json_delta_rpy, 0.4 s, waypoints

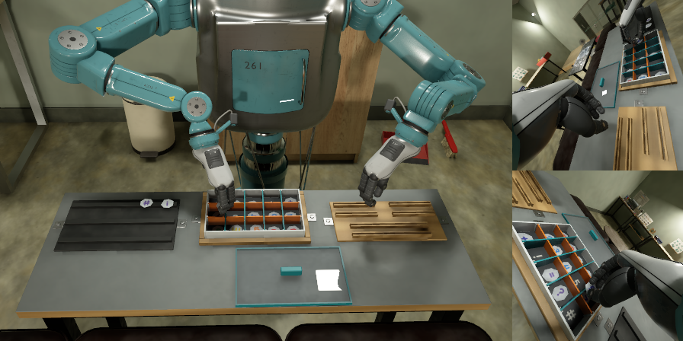R 475 -121 48, 2 0 -100, 94 35 2, 9, tips 15 37 123, 23 60 125, 6 62 125. L 528 202 118, 0 0 -100, -64 77 0, 12, tips 13 -33 124, 21 -61 125, 4 -61 125. Base. Camera 1209 -75 784, -75 3 -66, 3 100 1

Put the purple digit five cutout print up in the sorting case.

{"right": {"position": {"x": 3.9, "y": 26.2, "z": -6.3}, "rotation": {"roll": 0.1, "pitch": 0.0, "yaw": 2.1}, "grip": 0.00, "thumb": {"thumb_x": 1.2, "thumb_y": 9.6, "thumb_z": -3.1}, "index": {"index_x": -0.7, "index_y": -4.1, "index_z": -1.3}, "middle": {"middle_x": -0.2, "middle_y": -5.0, "middle_z": -1.9}}, "left": {"position": {"x": -0.1, "y": 0.1, "z": 0.1}, "rotation": {"roll": -0.1, "pitch": 0.0, "yaw": 0.0}, "thumb": {"thumb_x": 0.1, "thumb_y": -0.1, "thumb_z": -0.3}, "index": {"index_x": 0.1, "index_y": -0.5, "index_z": 0.0}, "middle": {"middle_x": 0.2, "middle_y": -0.1, "middle_z": 0.5}}, "base": {"forward": -0.1, "left": 0.1, "turn_left": 0.0}}
